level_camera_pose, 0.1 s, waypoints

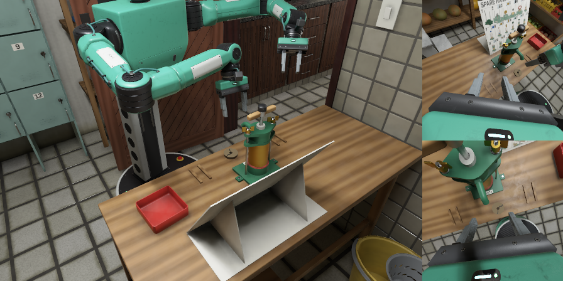R 72 562 960, 12 97 -23, -90 0 -44, 74. L 289 454 1074, -13 70 -70, -98 -1 18, 42. Base. Camera 768, -2 59 81, 100 3 0
R518641490512597477410500456074 L572614518487570430402499518042 B500500500

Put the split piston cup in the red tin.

R512663496518590460409500459074 L572614519486570430402499519042
